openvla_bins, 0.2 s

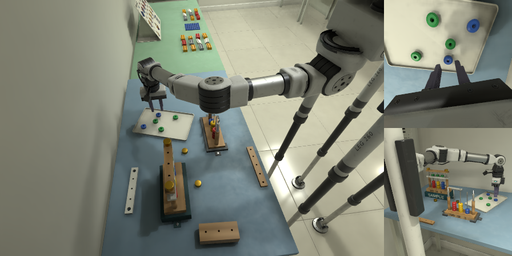R -167 -94 985, 4 66 75, -99 12 -5, 33. Base. Camera 1521, -4 -67 -75

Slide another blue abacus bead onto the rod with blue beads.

128 137 140 128 128 128 77 128 128 128
